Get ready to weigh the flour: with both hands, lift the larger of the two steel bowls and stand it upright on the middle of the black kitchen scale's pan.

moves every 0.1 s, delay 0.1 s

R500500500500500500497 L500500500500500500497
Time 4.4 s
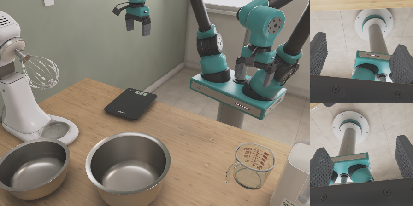C533 R482587530500600500428500570094 L586601446500600500428500570094

R500501495499501500500 L497500497
R499502488498502500495 L493501492499499502494
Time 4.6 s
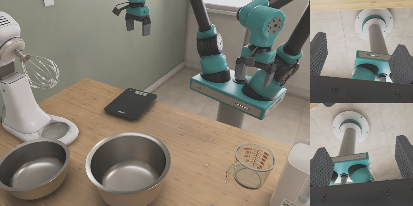C533 R482587530500600499428501570091 L585601446500600500428500570090

R499503477496503500500 L486502485499497503500
R499504465494504500497 L478503478498496505497
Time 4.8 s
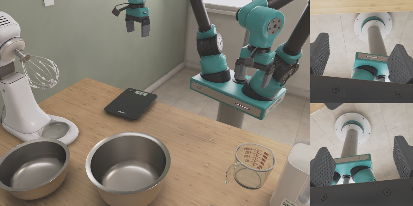C533 R482587527500600497430502571088 L584601443498600499427499569087

R497507455492506500500 L471504471497495506500
R497508449491507500497 L469504466497494507497
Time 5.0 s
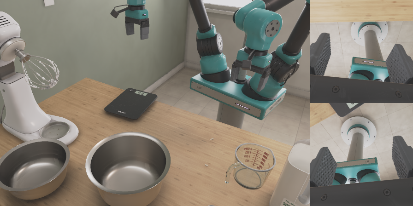C533 R482588518500600493432506573085 L578602438495600498425498566084

R497509446490508500500 L466505464497494507500
R497509446490508500496 L466505465496494508497
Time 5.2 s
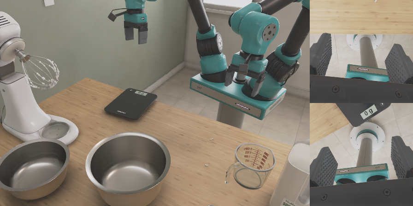C533 R481590507500599486436511576082 L571602430490599495422495563081

R496510445489508500500 L466505464496493508500
R497510446489508500497 L467505465496493508497
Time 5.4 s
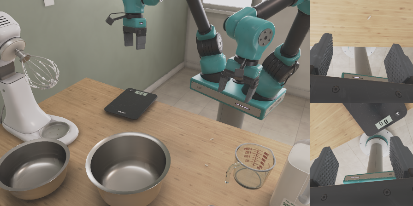C533 R480592495499598479441516579078 L564604423484598492420492559078

R497511446489508500500 L466506464496493508500
R497511446489508500497 L467507465496493509496
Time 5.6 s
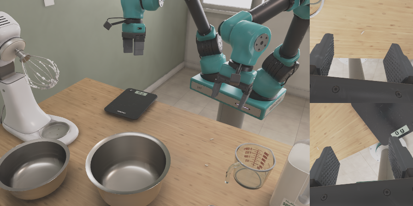C533 R480594483497596471446523581075 L556605415480597488417489555075

R496512446489509500500 L466507465496493509500
R496513447489509500497 L467506465496493509497
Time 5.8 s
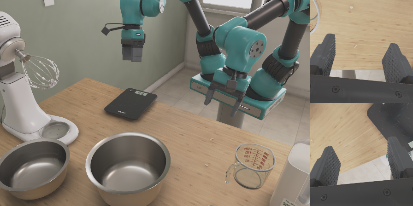C533 R479597471495593464451529582072 L549606407474595485415485551071

R496514447488509501500 L467507465496493509500
R497514447488509501497 L468508465495493509497
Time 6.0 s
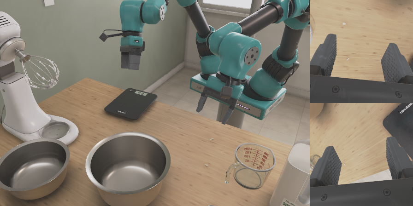C533 R478600460493590457457536583069 L542608400469593481414481547068

R496514447488509500500 L467508465495493509500
R496516447488509500497 L467508465496492509497
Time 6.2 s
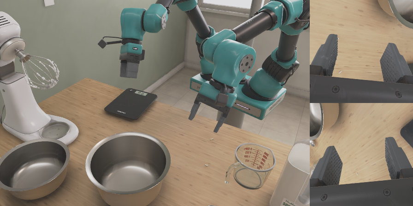C533 R477603448489586450463543582066 L535609392464590476413477543065

R496516450488509500500 L468508467496492509500
R496517451488509500497 L470509468495493509497
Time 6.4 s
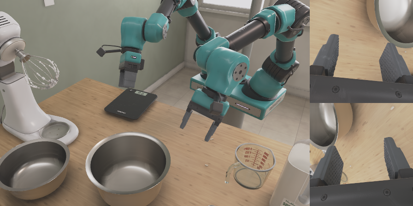C533 R477606437486581444468550581063 L528611384460587471412472538062

R496515457489508501500 L474508471495494508500
R497513464490507501496 L478507476497494507497
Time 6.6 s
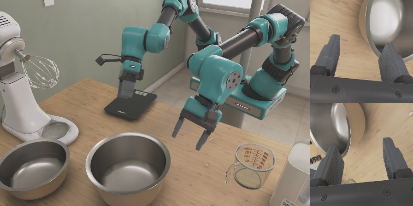C533 R476610427482577438474557578060 L521613378456583466412468535059

R498509474492506500500 L483505483498495506500
R499507482495504500500 L488504488498497504500
